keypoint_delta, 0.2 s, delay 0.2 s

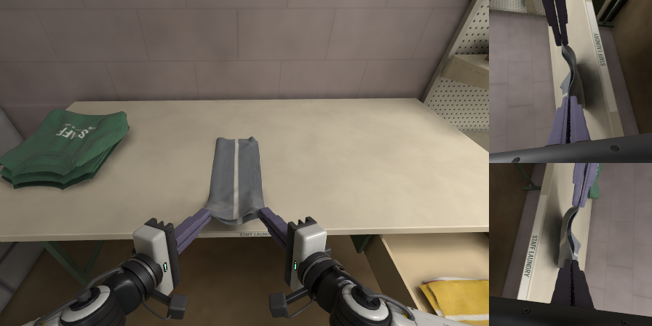R 48 433 335, -40 29 87, -1 -95 32, 2. L -92 435 332, 41 29 86, 1 95 -32, 3. Base. Head 0 40. Camera 1336, 0 64 77, 100 0 0

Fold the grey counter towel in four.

R501441507499533481499544484 L501442507500539477500535490 B500500500 E500499
